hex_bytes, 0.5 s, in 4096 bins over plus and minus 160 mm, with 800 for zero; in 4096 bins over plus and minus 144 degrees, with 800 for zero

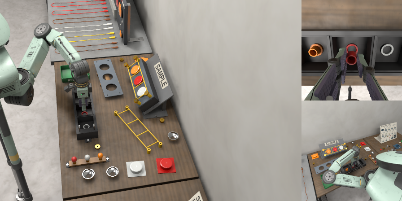R -264 1350 1334, 0 100 -1, 22 0 -98, 20. Base. Camera 1423, 4 70 72, 100 -6 0

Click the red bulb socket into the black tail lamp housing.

7FC8079DE800800800E64800800800
